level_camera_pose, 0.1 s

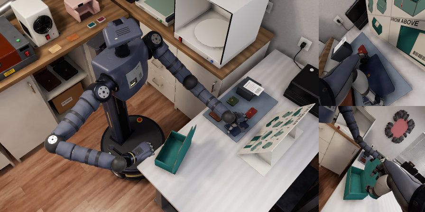R -78 1365 663, 31 91 28, 69 -42 59, 17, tips 15 24 125, 15 69 125, 6 43 75, -10 40 66, -22 39 59. L 460 1601 941, 0 100 1, -80 1 -60, 96, tips 15 25 115, 21 -119 116, 4 -119 117, -13 -119 114, -28 -110 98. Base. Camera 2418, -1 82 57, 100 1 0
R481841416531591528569458559017t500500500i500500500m500500500r500500500l500500500 L615900485500600501420501440096t500500500i500500500m500500500r500500500l500500500 B500500500

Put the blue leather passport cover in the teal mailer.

Rt500500499l501500500 L615897485500600500411500454096t499488505i500510505m500504502r500502501l500500501
